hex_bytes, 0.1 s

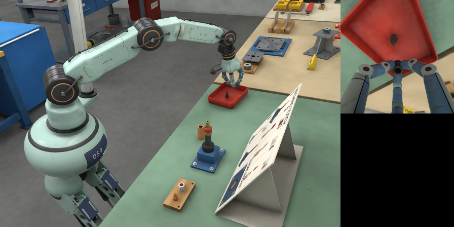R 238 737 1320, 19 98 8, 15 -11 98, 14, tips 0 -14 146, 14 8 146, -13 8 146. Base. Camera 803, -5 55 83, 100 9 0

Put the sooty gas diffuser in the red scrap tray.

8117F685D800800800FFF800800800800800800800800800800800800
